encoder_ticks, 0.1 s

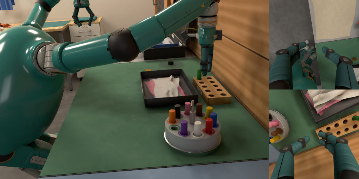R joints 99 104 -48 67 97 -109 -42, 474 -595 143, 2 1 -100, 82 58 2, 22, tips 0 -20 145, 12 19 147, -12 19 146. L joints 145 85 -70 108 -58 113 17, 426 245 232, 1 0 -100, 71 -71 0, 42, tips 0 30 146, 12 -29 147, -12 -29 146. Torso joints 296. Base. Camera -164 -1115 433, 51 76 -40, 81 -58 -7
3178,3231,1507,2815,3151,802,1569,22,0,-20,145,12,19,147,-12,19,146,3698,3017,1249,3273,1390,3330,2246,42,0,30,146,12,-29,147,-12,-29,146,296,0,0,2048

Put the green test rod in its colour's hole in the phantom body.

3213,3159,1523,2799,3106,773,1552,23,0,-20,145,12,19,147,-12,19,146,3698,3017,1249,3273,1390,3330,2246,42,0,30,146,12,-29,147,-12,-29,146,296,0,0,2048
